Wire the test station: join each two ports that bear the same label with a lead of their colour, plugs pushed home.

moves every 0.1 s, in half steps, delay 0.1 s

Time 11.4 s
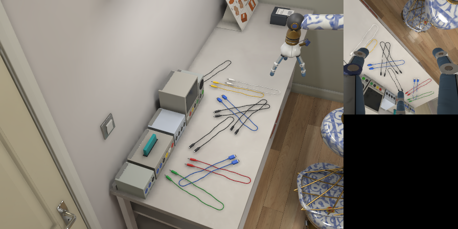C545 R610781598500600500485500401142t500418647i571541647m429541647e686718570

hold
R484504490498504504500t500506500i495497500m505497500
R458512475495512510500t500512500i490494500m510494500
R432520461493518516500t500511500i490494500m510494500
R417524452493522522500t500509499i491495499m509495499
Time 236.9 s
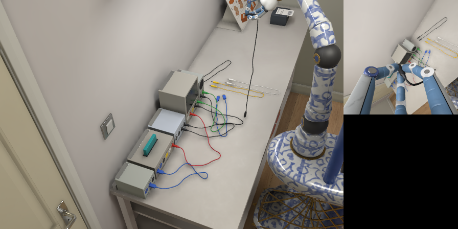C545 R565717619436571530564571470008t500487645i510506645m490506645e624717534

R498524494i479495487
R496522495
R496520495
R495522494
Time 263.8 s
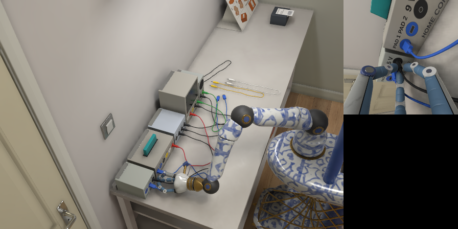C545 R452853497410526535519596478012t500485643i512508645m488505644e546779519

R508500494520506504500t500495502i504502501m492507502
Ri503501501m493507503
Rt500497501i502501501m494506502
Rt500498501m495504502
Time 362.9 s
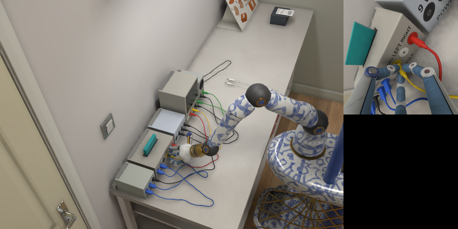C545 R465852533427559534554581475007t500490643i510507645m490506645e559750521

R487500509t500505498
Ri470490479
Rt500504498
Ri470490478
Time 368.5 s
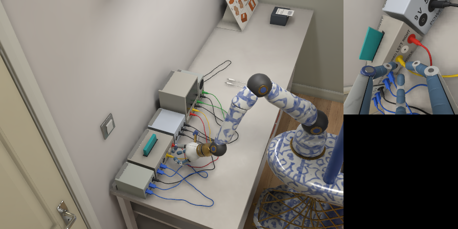C545 R473845530426558535552582475025t500480647i518510646m483511646e563745532

R504482499491500484500
R502494499
hold
hold
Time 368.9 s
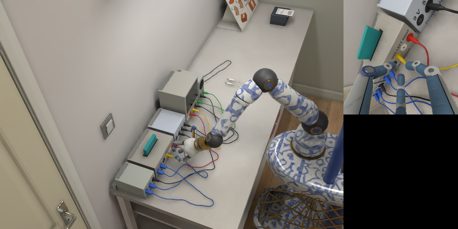C545 R474842529434568531562573471025t500480647i517510646m483511646e568741532

R523486509500498500500t500502500i499499500m501499500
R545472522497496500500t500504498i495497498m504497498
R557472551493494498500t500501500i499499500m501499500
R560484580489494493500
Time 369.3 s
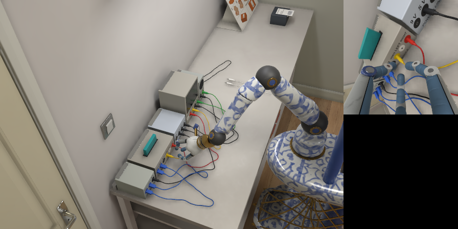C545 R479839531434569530562573471021t500482646i516509646m484510646e572737534

R560492596488494492500
R557496598489492493500
R557500598489492493500
R556502600491494492500
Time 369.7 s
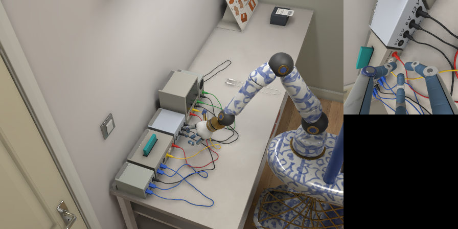C545 R491837549435573520567568469021t500481647i516509646m484509646e585729543

R556500600491496492500
R555500598491496492500
R556498600492496491500
R556498600492496491500
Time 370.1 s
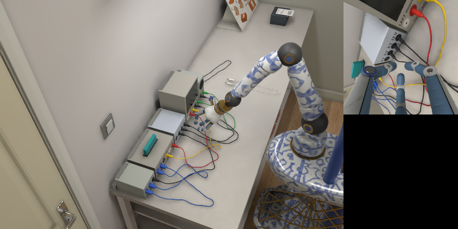C545 R504837570439578512571562467021t500481647i516509646m484509646e596727555

R555500598494498492500
R555500598494500492500
R555500598495500491500
R555500598497500490500e518508527
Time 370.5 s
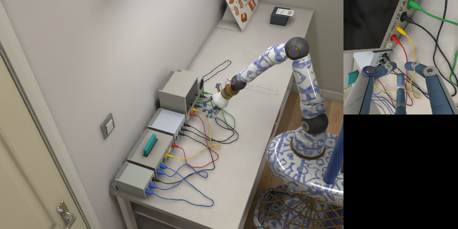C545 R516837591443582507576555465021t500481647i516509646m484509646e605728564

R555500598497500490500
R555498598497500490500
R555500598499500490500
R555502598501502489500
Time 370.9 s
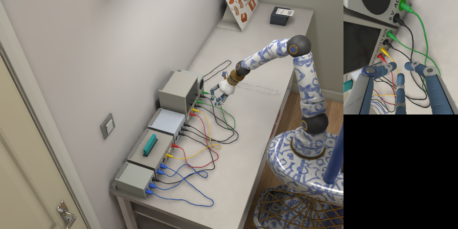C545 R529837612449586504580549464021t500481647i516509646m484509646e609730570

R553506596501502489500
R553508596502502487500
R555510595502504487500e501530538
R554514594502504487500e501534541
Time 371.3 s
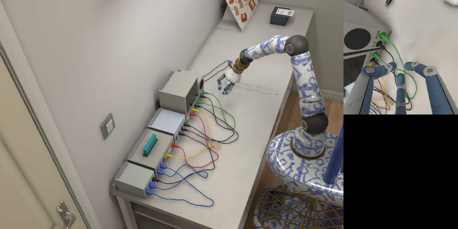C545 R541838633457590505583542463021t500481647i516509646m484509646e608735577

R552518595505504488500e495536541
R551520593507504486500e493540541
R548524590507504486500
R543528581507504489500
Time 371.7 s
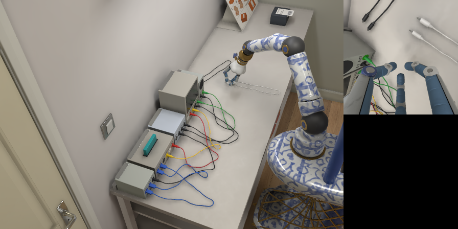C545 R553842654466594508586534462021t500481647i516509646m484509646e608743586

R527532559506502492500
R511534538505502493500
R503522519
hold
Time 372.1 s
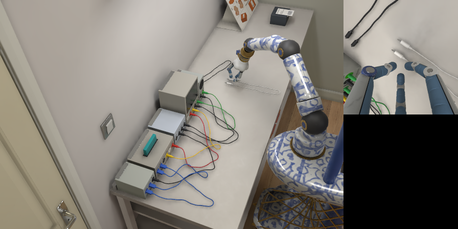C545 R560849668473596511587529461021t500481647i516509646m484509646e606753594

hold
hold
R484520506
R474540512500500497500
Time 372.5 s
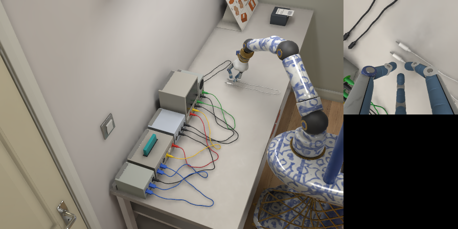C545 R560850668473596512587529461021t500481647i516509646m484509646e606753594

R474544512
R482536507
R491526502
R497516500
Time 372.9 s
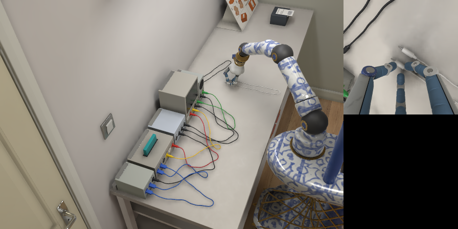C545 R556858671474596512588528461021t500481647i516509646m484509646e601761597

R500508500
R498504501
hold
R496502501
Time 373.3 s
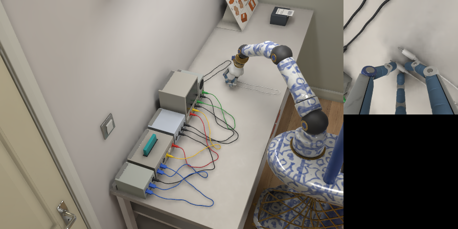C545 R555860671474596512588528461021t500482646i516509646m484509646e601762598

R494502502
R494502502
hold
hold
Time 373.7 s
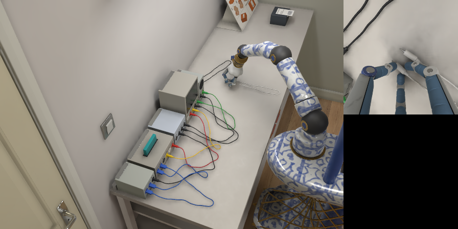C545 R554860671474596512588528461021t500482646i516509646m484509646e600763598

R500502500t500499501
hold
hold
R498504501501500504500i498499500m502499500
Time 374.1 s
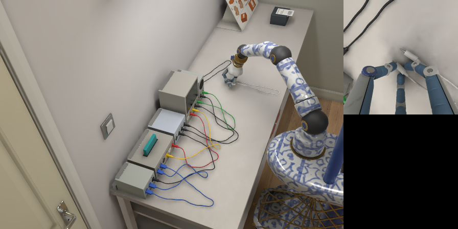C545 R554860671474596512588529461021t500482647i516509646m484509646e600763598

R498504501504500507500i496498500m504498500
R498504501505500512500
R496506501506500513500i496498500m504498500
R497504500505500512500i499499501m503498501
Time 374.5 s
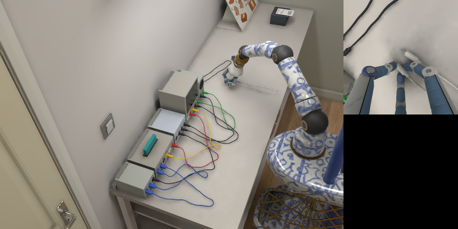C545 R553861672469594514586534462017t500481647i513507646m487508646e603762598

R497504500503500510500t500504498i499499499m501500499
R497500500t500507497i494497497m505497497
R498498501t500510496i490495494m509495494
R500496500t500507497i490495494
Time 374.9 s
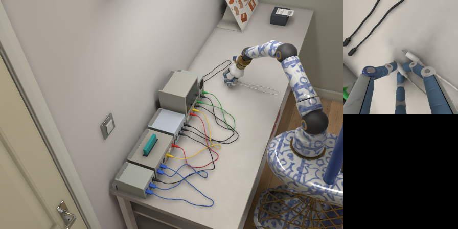C545 R553861672463591517584541463013t500484646i512506646m488506646e606760599

Rm510496495
Rt500504498i490496495
hold
R500498500t500506498i488495494m512496494
